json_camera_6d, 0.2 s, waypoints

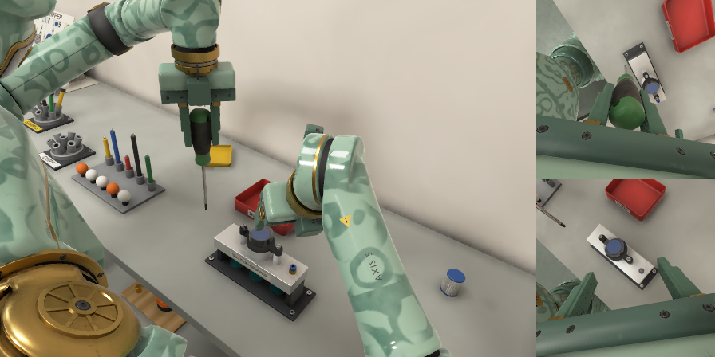R 32 65 607, -18 36 92, 97 -9 22, 85. L -111 -69 641, -4 82 58, 98 -8 18, 33. Base. Camera 614, 5 -82 -57
{"right": {"position": [0.032, 0.065, 0.607], "rotation": [-0.161, -0.930, 0.329, 0.971, -0.089, 0.222], "gripper": 0.085}, "left": {"position": [-0.111, -0.069, 0.641], "rotation": [-0.189, -0.572, 0.798, 0.981, -0.076, 0.177], "gripper": 0.033}, "base": [0.000, 0.000, 0.000]}

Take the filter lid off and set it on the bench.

{"right": {"position": [0.009, 0.061, 0.638], "rotation": [-0.155, -0.905, 0.397, 0.977, -0.081, 0.197], "gripper": 0.085}, "left": {"position": [-0.146, -0.073, 0.643], "rotation": [-0.189, -0.568, 0.801, 0.981, -0.066, 0.184], "gripper": 0.000}, "base": [0.000, 0.000, 0.000]}
